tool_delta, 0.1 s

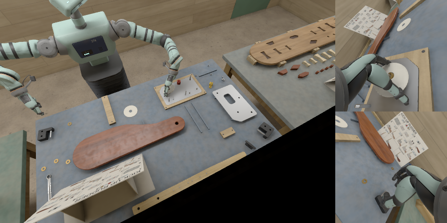R -686 692 435, 0 100 0, 60 0 -80, 25, tips 14 13 91, 14 65 91, 5 37 62. L -17 818 663, -2 100 -5, 36 5 93, 81, tips 12 16 101, 18 -89 104, 4 -87 105. Base. Camera 845, -2 85 52, 100 3 0

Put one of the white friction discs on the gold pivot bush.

R500500500500500500499t500500500i501500500m500500499 L499501504500500500500t500501500i500497499m500497500 B500500500
